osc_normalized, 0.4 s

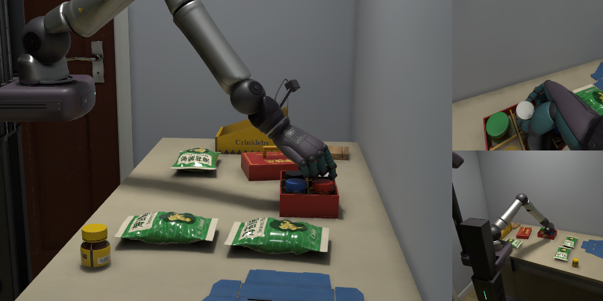R 706 -259 67, 39 31 -87, 63 -78 0, 24, tips 16 19 125, 15 72 126, 6 45 63, -10 42 56, -22 42 50. Base. Camera 472 -1602 458, 2 97 -24, 100 -2 0

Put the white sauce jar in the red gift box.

[-0.012, -0.014, 0.170, 0.000, 0.003, -0.014, 0.12, 0.005, -0.071, 0.001, 0.000, 0.113, 0.002, 0.000, -0.007, 0.037, 0.001, -0.020, 0.019, 0.004, -0.013, 0.032, 0.000, 0.000, 0.000]
